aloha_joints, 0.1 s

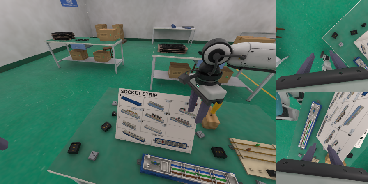R joints 126 65 -118 118 -76 94 -31, 371 -323 1046, -5 -10 -99, 99 -16 -3, 50. L joints 118 75 -94 119 108 -106 -104, 350 340 1107, 0 0 -100, 49 -87 0, 68. Torso joints 405. Base. Camera 154 -21 1387, 77 -19 -61, -24 -97 0
[2.066, 1.301, -1.648, 2.078, 1.885, -1.856, -1.808, 0.53, 2.207, 1.131, -2.064, 2.067, -1.327, 1.639, -0.549, 0.39, 0.405, 0.000, 0.000, 0.000]

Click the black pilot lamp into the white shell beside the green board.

[2.066, 1.301, -1.648, 2.078, 1.884, -1.857, -1.808, 0.53, 2.238, 1.141, -2.026, 1.917, -1.311, 1.727, -0.756, 0.39, 0.405, 0.000, 0.000, 0.000]
